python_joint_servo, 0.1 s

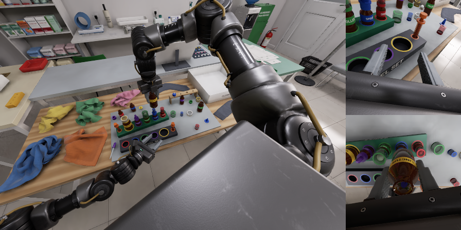R joints 112 26 -118 95 -70 17 -19, 560 -232 198, 1 0 -100, -6 -100 0, 46. L joints 46 19 -99 112 13 -32 -135, 398 -136 76, 37 -87 -31, -92 -39 0, 57. Torso joints 697. Base. Head -36 51. Camera 112 -45 637, 51 -37 -78, -59 -81 0
right.servo_j([1.947, 0.457, -2.067, 1.663, -1.215, 0.294, -0.335])
right.gripper.move(0.046)
left.servo_j([0.804, 0.331, -1.730, 1.955, 0.222, -0.550, -2.352])
left.gripper.move(0.057)
torso.move(0.697)
base.move(0.000, 0.000, 0.000)
head.move(-0.627, 0.890)

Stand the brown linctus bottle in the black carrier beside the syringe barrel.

right.servo_j([1.965, 0.518, -2.019, 1.945, -1.220, 0.228, -0.270])
right.gripper.move(0.040)
